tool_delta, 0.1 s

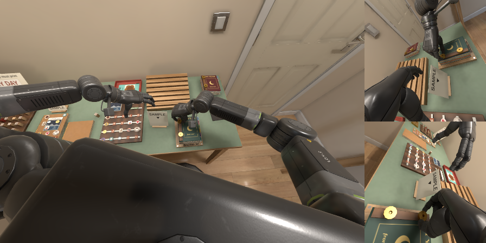R -14 593 320, 1 100 0, -95 1 32, 9, tips 15 30 124, 16 63 125, 6 45 63, -10 42 56, -21 41 51. L -205 506 330, 1 100 0, -87 1 -49, 96, tips 15 23 116, 22 -117 117, 4 -117 119, -13 -118 115, -28 -113 96. Base. Head 17 62. Camera 670, 0 88 47, 100 0 0

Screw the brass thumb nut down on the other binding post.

R500500500500499545491t502509498i502490497m500500500r500502499l500501499 L500500500t500500500i500500500m500499499r500500500l500499499 B500500500
